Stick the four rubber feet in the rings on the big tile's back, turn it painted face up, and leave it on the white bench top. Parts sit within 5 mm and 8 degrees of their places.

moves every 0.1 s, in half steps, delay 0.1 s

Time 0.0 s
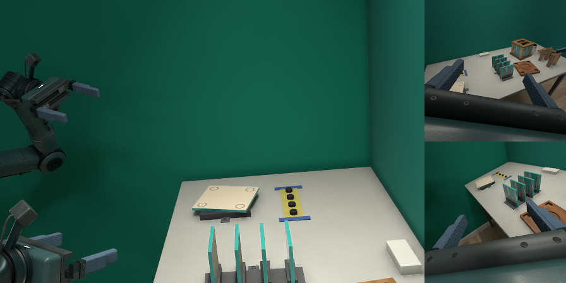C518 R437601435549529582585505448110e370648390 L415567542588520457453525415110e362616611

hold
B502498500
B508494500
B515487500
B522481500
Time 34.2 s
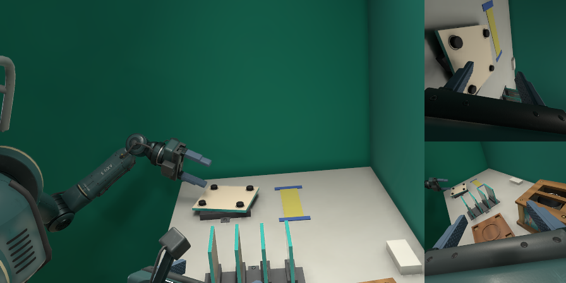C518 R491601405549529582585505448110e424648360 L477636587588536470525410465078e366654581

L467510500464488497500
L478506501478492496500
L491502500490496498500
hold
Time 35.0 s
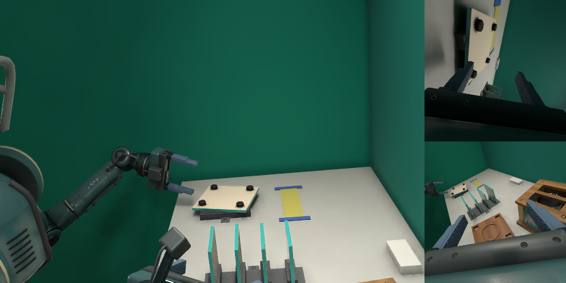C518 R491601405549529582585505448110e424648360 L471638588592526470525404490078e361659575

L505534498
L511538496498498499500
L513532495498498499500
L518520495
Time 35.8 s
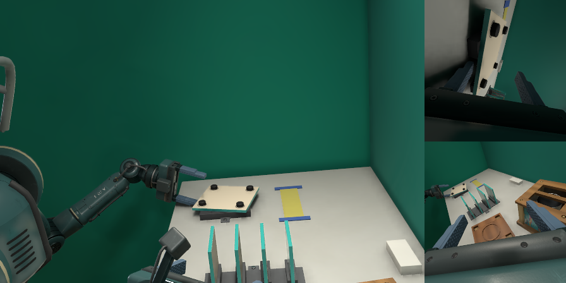C518 R491601405549529582585505448110e424648360 L477646585592526471525404492078e365662572

L518500495
L511500496
hold
hold
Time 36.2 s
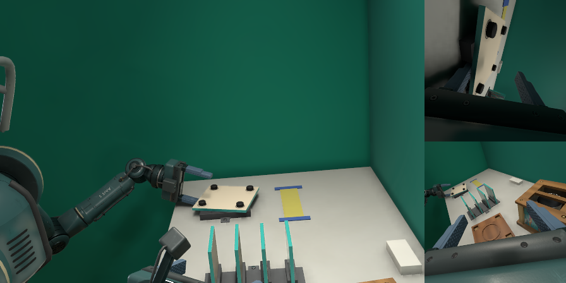C518 R491601405549529582585505448110e424648360 L480647584592527471525404492078e367662572

L500500500500500500460
L500500500500500500460
L500500500500500500460
L500498500500500500460
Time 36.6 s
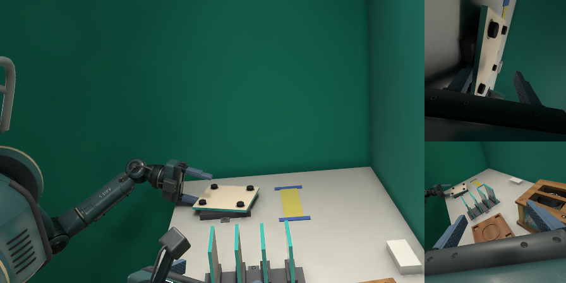C518 R491601405549529582585505448110e424648360 L480647584592527471525404492062e367662572

L500498500500500500460
L500498500500500500460
L500498500500500500461
hold
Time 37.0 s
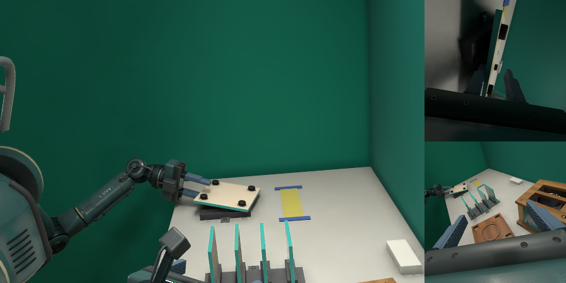C518 R491601405549529582585505448110e424648360 L480647584592527471525404492026e367662572

hold
hold
hold
hold
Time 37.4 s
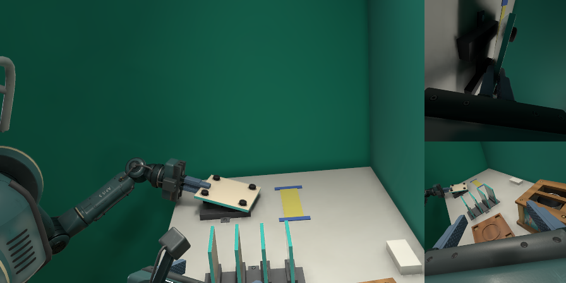C518 R491601405549529582585505448110e424648360 L480646584592526470524403492008e367662572

hold
hold
L505486498506500516500
L513468495510502531500
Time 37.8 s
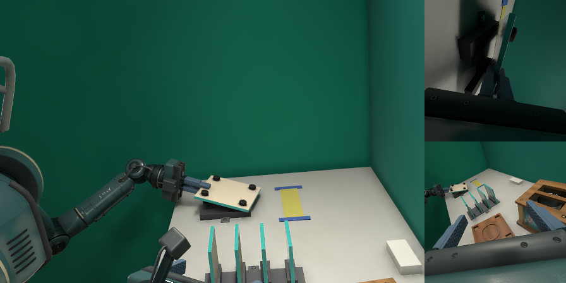C518 R491601405549529582585505448110e424648360 L480646584592526470525403493008e368661574

L522450490516502542500
L526440486518502548500
L525430483523508541500
L522422481526514530500e596422522
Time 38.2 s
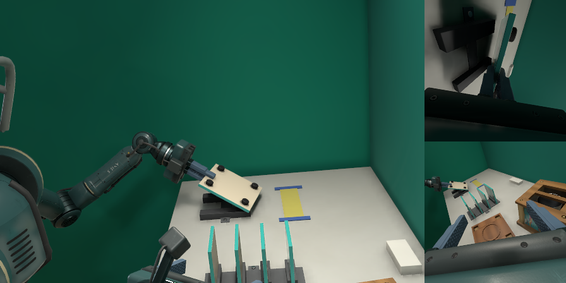C518 R491601405549529582585505448110e424648360 L485635582577559475556419480008e382639589

L513420475533524509500e576454502
L501432465539538483500e527482499
L489452462544548465500
L484466464545550459500
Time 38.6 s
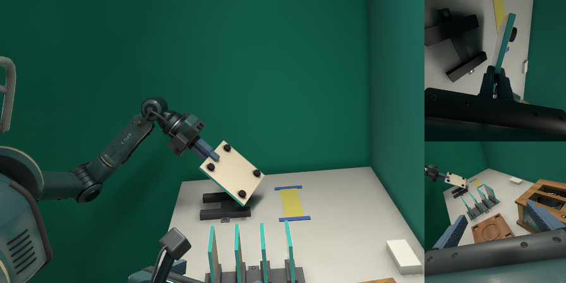C518 R491601405549529582585505448110e424648360 L487620577571566476548430448008e390633590

L485482465546546457500
L488490464549542456500
L488496464550538457500
L486500463550536457500
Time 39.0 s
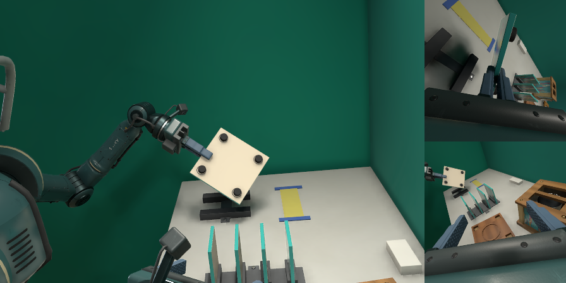C518 R491601405549529582585505448110e423648360 L484617569581552472505447415008e381638590

L488504464553534456500
L490508465556532455500
L492514465557528458500
L492518464559524459500
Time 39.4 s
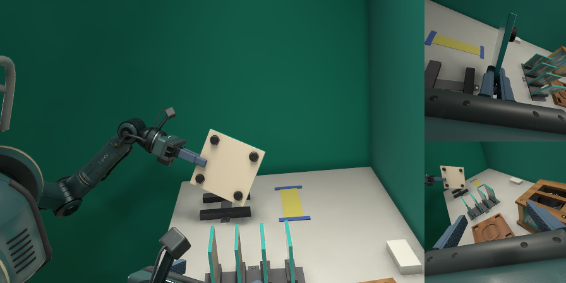C518 R491601405549529582585505448110e423648360 L481619561587537469471489405008e373644588

L493520462560522459500
L492522459561522462500e472524485
L494524460564518466500e479522484
L496526461566516466500e481514489
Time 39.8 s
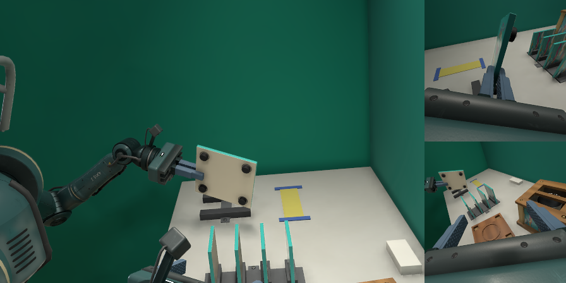C518 R491601405549529582585505448110e424648360 L479624552591526468459542419008e366649585

L496526461567516469500
L497530459570516473500
L497534459570514477500
L498538462570514482500
